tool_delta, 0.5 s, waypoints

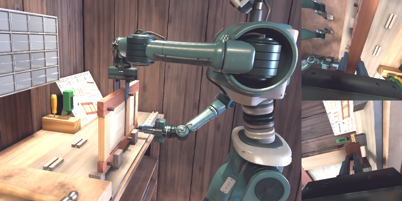R -27 450 1203, -98 0 21, 0 100 0, 12. L -107 244 1020, 0 100 0, -98 0 21, 24. Base. Camera 1279, 1 24 97, 100 -5 0

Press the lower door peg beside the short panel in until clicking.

R500498508500499500512 L499501501501501500476 B500500500
